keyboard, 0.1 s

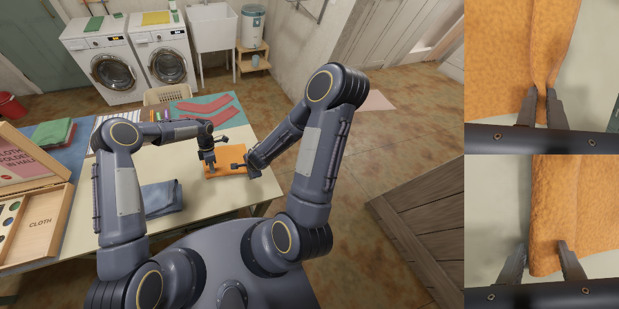R 78 714 396, -10 95 31, -26 -32 91, 41. L -95 700 388, 10 93 -35, 26 -37 -89, 12. Base. Head -16 56. Camera 1556, 0 83 56, 100 0 0

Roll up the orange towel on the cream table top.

L> a1 w4 i3 j1 z32
